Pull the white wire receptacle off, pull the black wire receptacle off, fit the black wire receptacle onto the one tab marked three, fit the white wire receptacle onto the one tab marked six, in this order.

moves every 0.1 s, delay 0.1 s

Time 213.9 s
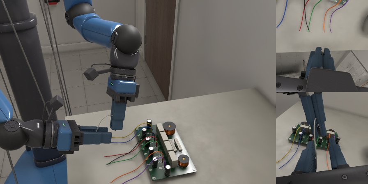C536 R479631382593528526535462414030e375577418 L488629387488590457534464413005e452587478

R475494492 L537512503513503493500
R476494492 L542514502515503491500
R481495494 L544514501516503490500
R487497497 L542514502516502491500
R494498498 L533520503515502495500
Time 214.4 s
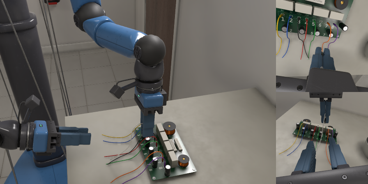C536 R467628379593528526535462414030e367581422 L510637388501599484525484405005e464582463

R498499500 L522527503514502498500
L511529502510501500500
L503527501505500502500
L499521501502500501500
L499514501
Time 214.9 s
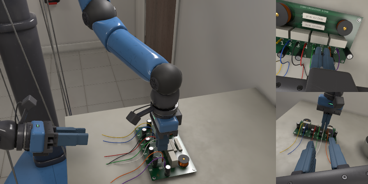C536 R467628378593528526535462414030e367581422 L517651389500600500523500403005e471576452

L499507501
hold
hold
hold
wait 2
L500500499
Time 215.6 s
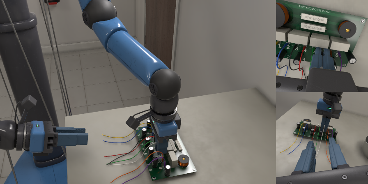C536 R467628379593527526535462414030e367581422 L516653389500600500523500403005e471576452

hold
hold
hold
L499500500499500505500
L499500500498500509500
L500501500498500508500
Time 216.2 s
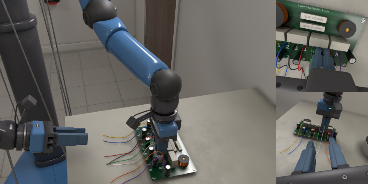C536 R467628379593527526535462414030e367581422 L516653388496600499523500403005e474574451

L500502501498500507500
L500503500
L500504500
L500505501
L500504500
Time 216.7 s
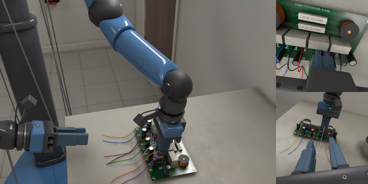C536 R467628379593527526535462414030e367581422 L516655388487599497523500403005e476573450

L499505501
L499506501
hold
hold
hold
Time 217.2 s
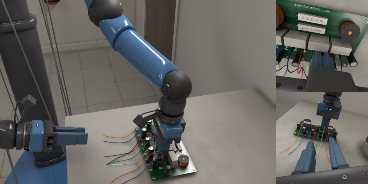C536 R466628379593527526535462414030e367581422 L516656388488599496523499403005e477573450

L498507502
L498509502
L498510502
L498511502
L498512502
L498512502
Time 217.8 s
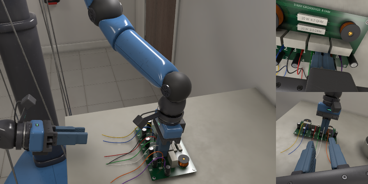C536 R466628379593527526535462414030e367581422 L516657388488599496523499403005e477572450

hold
hold
hold
L499506501
L499502501
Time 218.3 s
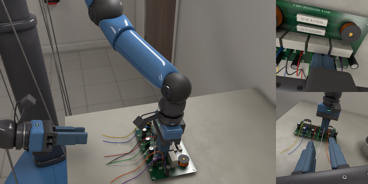C536 R466628379593527526535462414030e367581422 L516657388488599496523499403005e477572450

L500499500
L500497500
hold
hold
L500498500
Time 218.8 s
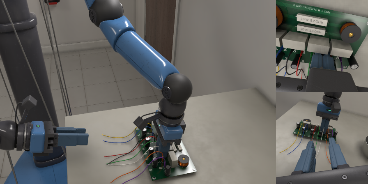C536 R467628378593527526535462414030e367581422 L516657388487599497523500403005e477573450

L500499500500500500510
L500500500500500500505
hold
hold
hold
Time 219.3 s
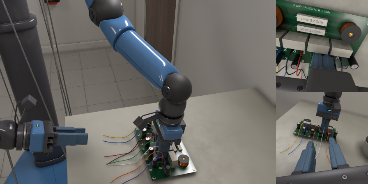C536 R467628379593527526535462414030e367581422 L516657388488599497523500403010e477572450

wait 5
L499500501
hold
hold
hold
L500495500501500498500
